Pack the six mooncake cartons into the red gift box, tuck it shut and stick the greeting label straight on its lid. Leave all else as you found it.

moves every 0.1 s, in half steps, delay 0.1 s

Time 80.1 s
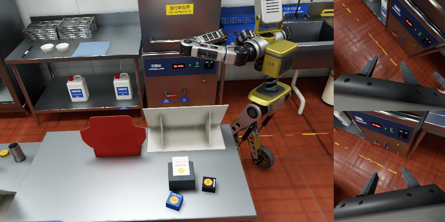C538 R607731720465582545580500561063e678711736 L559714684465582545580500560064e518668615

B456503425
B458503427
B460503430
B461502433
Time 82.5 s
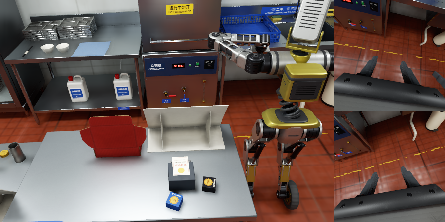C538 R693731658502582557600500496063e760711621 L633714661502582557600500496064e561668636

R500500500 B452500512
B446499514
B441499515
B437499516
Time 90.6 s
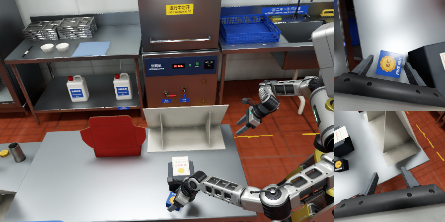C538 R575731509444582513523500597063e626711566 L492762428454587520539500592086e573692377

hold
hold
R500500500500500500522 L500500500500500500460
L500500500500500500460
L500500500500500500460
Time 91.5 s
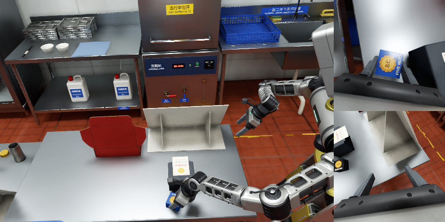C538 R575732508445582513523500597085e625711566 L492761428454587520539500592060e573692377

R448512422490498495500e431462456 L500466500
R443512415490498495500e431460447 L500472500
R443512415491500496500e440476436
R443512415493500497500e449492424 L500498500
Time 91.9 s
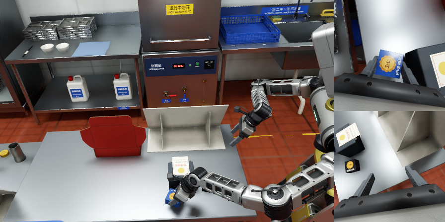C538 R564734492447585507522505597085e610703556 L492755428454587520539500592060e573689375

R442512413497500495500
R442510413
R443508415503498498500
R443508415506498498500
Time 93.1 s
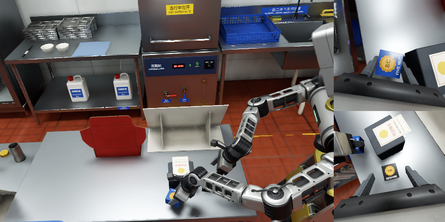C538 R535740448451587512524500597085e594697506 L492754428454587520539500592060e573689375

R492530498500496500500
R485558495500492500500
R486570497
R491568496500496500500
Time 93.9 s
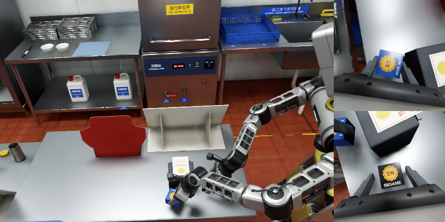C538 R532762448451587510519499598085e598705502 L492754428454587520539500592060e573689375

hold
hold
R501500502500500500460
R501500502498500501460
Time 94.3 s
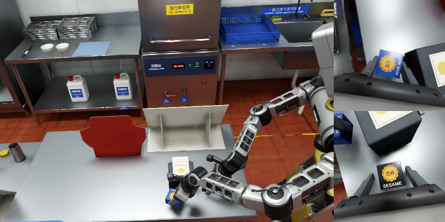C538 R532762447451587510519499598083e598705502 L492754428454587520539500592060e573689375

R500500500500500500460
R500500500500500500490
R500484500500500500490 L507486496500502500500
R500456500500500500490 L520460487501506502500
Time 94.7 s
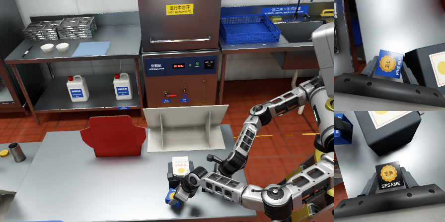C538 R532761448451587510519500598059e598705503 L493753427454587520540500592060e574688374

R518434503499500498500 L534434478502508503500e525462443
R550428511500500496500 L544422469502510503500
R570428517500500496500 L549414469504512502500
R577432517500500493500 L550412470503514501500
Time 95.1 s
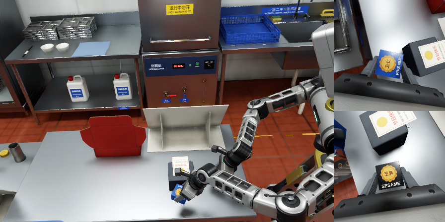C538 R539747449452587509519500598059e596701508 L500739422453585524545500589060e579682364

R580436518e492470543 L549410473500516500500
R581440519500500496500e489454543 L550410478500516500500
R585446522501500497500e488438536 L550410478500516500500
R589452521501502502500e489428531 L550410478499518498500
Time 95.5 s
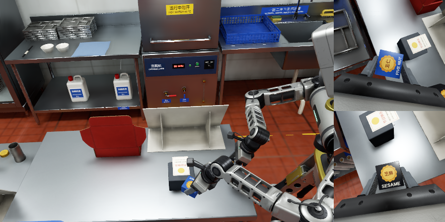C538 R559732454455589508518500598059e593691521 L513717416456584530556500583060e590674351

R584458520502502506500e492426521 L551408479498518497500
R573466517502502506500e495428515 L550408482498518497500
R549478514e496446505 L550408482498518497500
R523490507e498476501 L550408482498518497500
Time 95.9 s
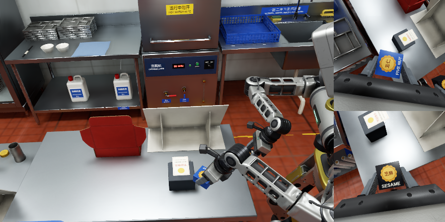C538 R575724458451587509519500598059e592677524 L524697411462585535567500574060e597669346

R506498501502500499500e499494498 L544414484498516497500
Re499500498 L538426485498514497500
L527448490499510498500
L511478495
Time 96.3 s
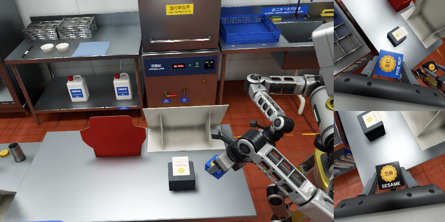C538 R575724458451587510519500598059e592676524 L532681408466587537574500567060e599666345

L502496499
L500500500
hold
B500500498
B500500494
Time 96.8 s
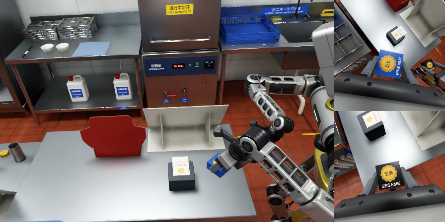C538 R575724458451587510519500598059e592676524 L532680408467587537575500567060e599666345

B500500487
B500500480
B500500474
R501500502 B500500468
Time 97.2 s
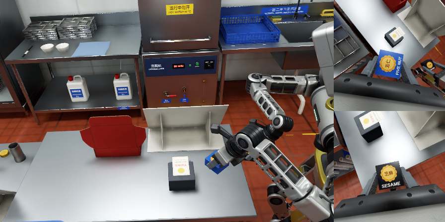C538 R575724461452587512523500597059e594676527 L531680413468587539577500564060e595666347

L499498503 B500500462
B500500455
B500500450
L500500500 B500500445
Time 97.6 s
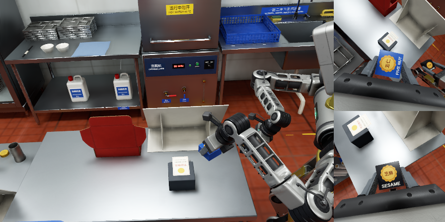C538 R577724472453587517534500594059e603676535 L526680430473587542584500554060e582665357

B500500440
B500500436
B500500432
R501500502 B500500428
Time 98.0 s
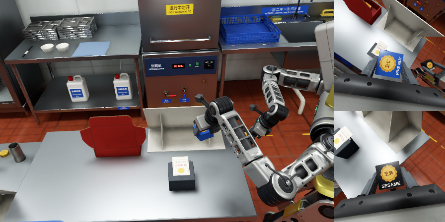C538 R581724488457587525551500586059e618676545 L524680456481587546592500538060e565666374

L501500502 B500500425
B500500423
B500500421
R500498500 B500500419
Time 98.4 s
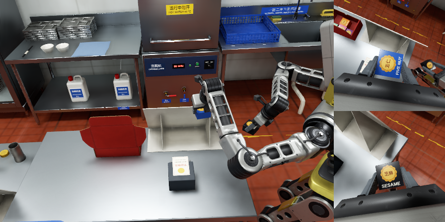C538 R590724507464587535569500572059e640676553 L527681488492587549599500516060e548666399

B500500418
B500500418
B500500418
B500500419
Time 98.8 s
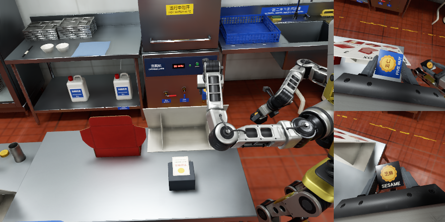C538 R605724524474587542585500552059e665676557 L540681522505587550600500490060e537666431

B500500420
B500500422
B500500424
B500500427
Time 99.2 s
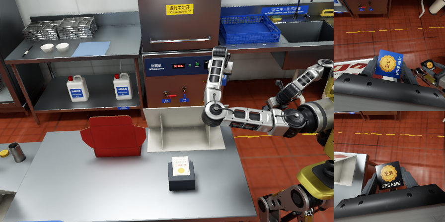C538 R624724537485587548595500530059e690676554 L560681551517587547594500466060e535666463

B500500430
B500500434
L499498498 B500500439
B500500444
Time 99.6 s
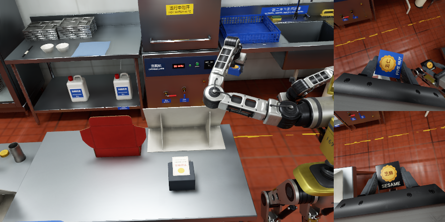C538 R644724545497587550600500506059e714676544 L586681574528587541583500444060e541666497

B500500449
B500500454
B500500459
B500500465
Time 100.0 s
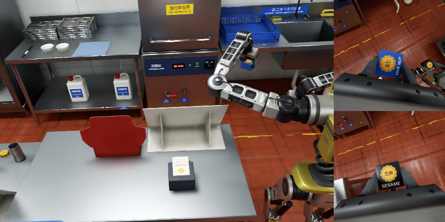C538 R657724547504587550600500492059e724676537 L602680584533587537574500433060e546666511

R497500499 B500500472
L497500499 B500500478
B500500485
B500500491
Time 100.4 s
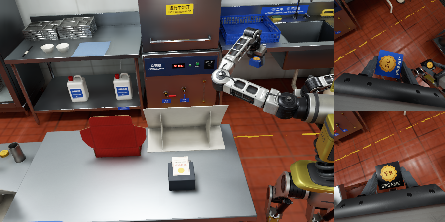C538 R665724547509587549598500483059e731676532 L614680589537587534568500427060e552666522

B501500498
B503500502
B506500505
L500500500 B510500508
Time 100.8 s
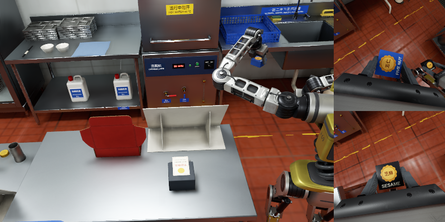C538 R666724547510587549598500481059e732676531 L616680590537587534567500426060e553666524

B514500511
B518500514
B522500517
B525501520
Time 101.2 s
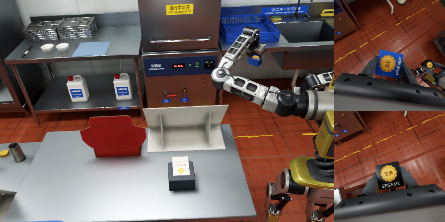C538 R664724554508587549599500485059e730676543 L612680595536587535570500429060e551666526

R498500501 L498500501 B528501523
L497500499 B532501525
B535501528
B538501530
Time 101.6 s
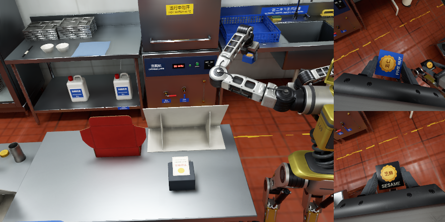C538 R659724565504587550600500492059e727676556 L605680602534587537574500433060e550666530

B542501533
B545501536
B547502538
B550502540
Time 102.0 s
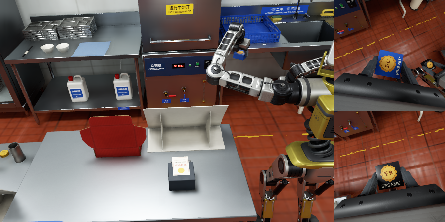C538 R651724585499587550600500503059e717676587 L592680615529587541582500442060e545666537

B553502542
B556502544
B558502546
B560503548
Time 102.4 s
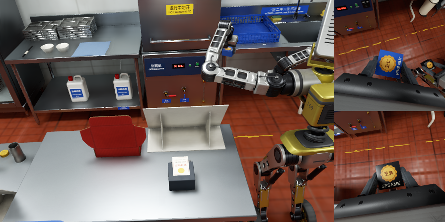C538 R638724605492587549599500517059e703676617 L576680628523587544589500454060e539666545

L499500498 B562503550
B565503551
B566503552
B568503554
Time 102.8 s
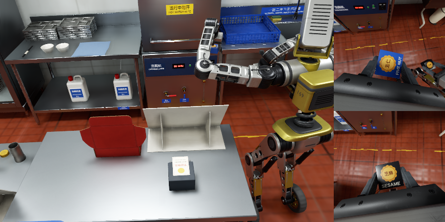C538 R619724627484587547595500532059e681676650 L554680640516587547595500468060e531666552

B569504555
B570504556
B571504557
B572504558
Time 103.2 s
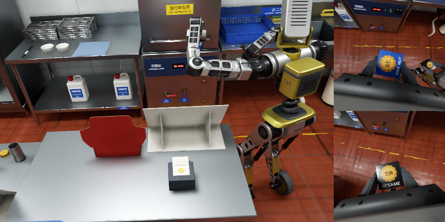C538 R595724648476587544588500548059e652676681 L529680649508587549599500485060e521666558

B573504558
B574504558
B574504559
B574504559
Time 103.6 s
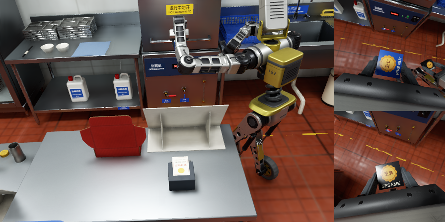C538 R566724664469587539578500563059e616676707 L501680654498587550600500503060e509666563

B574504559
B573504558
B573504558
B572503558
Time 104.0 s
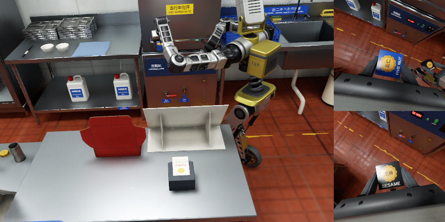C538 R534724675462587533565500576059e575676727 L472680653489587549598500521060e497666565

B572503557
B571504556
B570504555
B568503555
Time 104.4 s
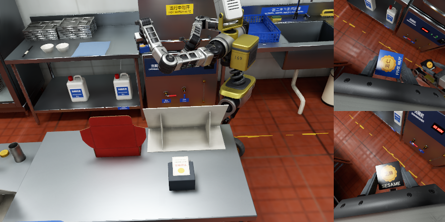C538 R506724680458587526552500585059e544676736 L448680649482587547593500536060e488666566

B566503553
B565503552
B563503550
B561503548
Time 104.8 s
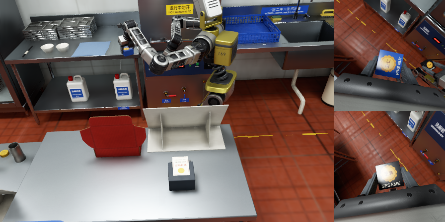C538 R472724680454587518535500594059e494676742 L421680638473587542585500553060e474666564

B559503547
B556502545
B554502543
B551502541
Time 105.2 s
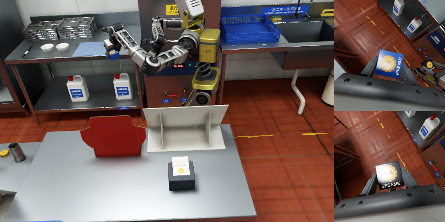C538 R445724675452587511522500598059e460676741 L401681627468587538576500565060e465666561

B548502539
B546501536
L500498500 B543501534
B539501531
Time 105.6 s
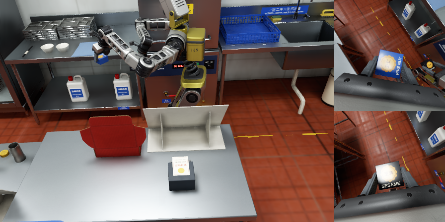C538 R425724669451587505510500600059e432676736 L387680615463587534568500573060e458666558

B536501529
B533501526
B530501523
B526500521
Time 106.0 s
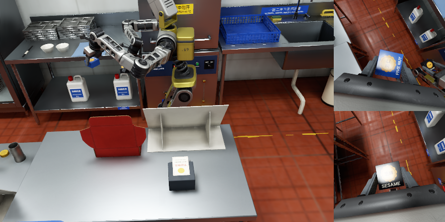C538 R412724663450587501502500600059e417676731 L378680607461587531562500578060e454666556

B522500518
R501498502 L501498502 B519500515
B515500512
B511500509
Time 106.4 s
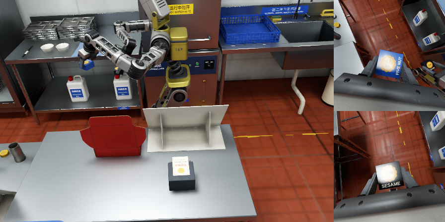C538 R401724658450587498496500600059e401676726 L371680600459587529557500582060e450666554

B508500506
B504500503
B503500503
B508500509
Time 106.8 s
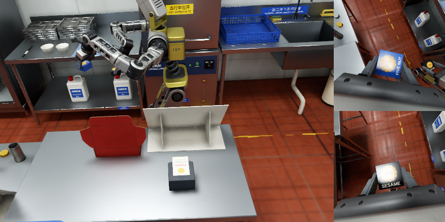C538 R399724657450587497494500600059e399676725 L369680598459587528556500583060e449666553

L500500500 B517501520
B526501530
B534501539
L502500499 B541501548
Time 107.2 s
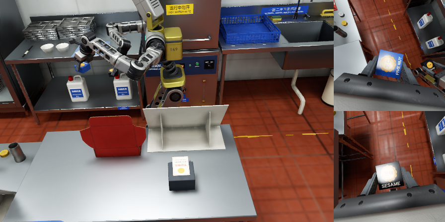C538 R394724652450587495489500599059e390676720 L368680591457587526551500586060e450666551

R501500497 B547502556
B553503562
L499502498 B558504568
L499502498 B561504572
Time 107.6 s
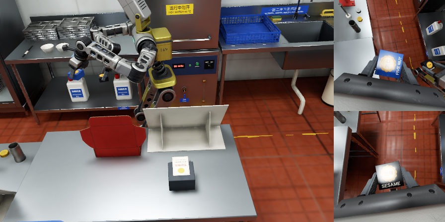C538 R379724634452587486472500596059e364676701 L364680571453587518536500593060e452666544

B563505575
B565505577
B566505578
B565505577
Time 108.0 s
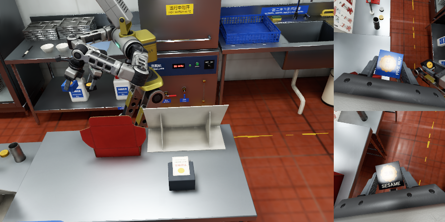C538 R364724607456587476451500587059e334676668 L364680541450587507513500599060e456666536

B562504574
B559504570
B555503565
B550503559
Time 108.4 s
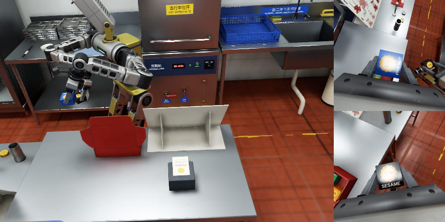C538 R356724577463587466432500573059e312676629 L371680513450587495490500600060e461666529

B544502552
L501498502 B537502544
B529501535
R499500503 B521500525
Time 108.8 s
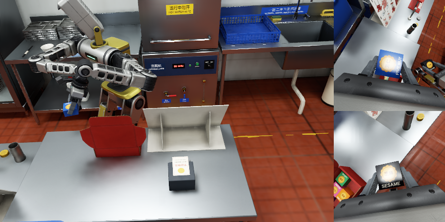C538 R354724554469587461421500561059e303676599 L380681494452587487474500597060e466666525

L499498503 B513500515
L497498502 B505500507
B500500508
B499500518
